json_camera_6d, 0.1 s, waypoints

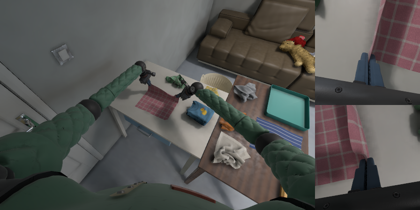R 163 -72 1111, -49 19 85, 52 -72 46, 2. L -67 -177 1176, 29 47 83, -47 83 -31, 2. Base. Head 6 53. Camera 1688, 0 -59 -81
{"right": {"position": [0.163, -0.072, 1.111], "rotation": [-0.700, -0.665, -0.258, 0.517, -0.722, 0.459], "gripper": 0.002}, "left": {"position": [-0.067, -0.177, 1.176], "rotation": [0.835, 0.306, -0.458, -0.471, 0.828, -0.305], "gripper": 0.002}, "base": [0.000, 0.000, 0.000], "head": [0.099, 0.929]}

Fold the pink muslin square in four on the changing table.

{"right": {"position": [0.176, -0.084, 1.132], "rotation": [-0.697, -0.666, -0.267, 0.518, -0.725, 0.454], "gripper": 0.005}, "left": {"position": [-0.054, -0.188, 1.200], "rotation": [0.833, 0.325, -0.447, -0.469, 0.844, -0.259], "gripper": 0.000}, "base": [0.000, 0.000, 0.000], "head": [0.093, 0.931]}
